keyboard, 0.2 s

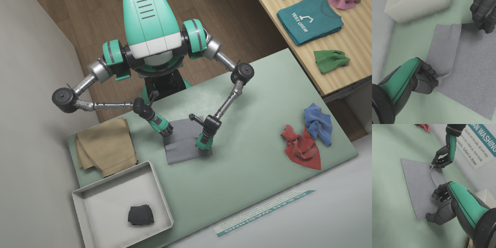R -138 1155 329, 5 100 -2, 82 -6 -57, 48, tips 15 15 124, 21 78 125, 4 78 125, -13 79 121, -28 81 109. L 65 1166 256, 13 96 24, 46 -27 84, 1, tips 15 -42 122, 20 -58 125, 4 -57 124, -13 -54 122, -28 -56 109. Base. Camera 1206, -2 96 29, 100 2 0

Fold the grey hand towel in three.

L> d3 w5 i6 l3 x1 thumb 0 -1 0 middle 0 1 -1 ring -1 1 0 little 0 1 0
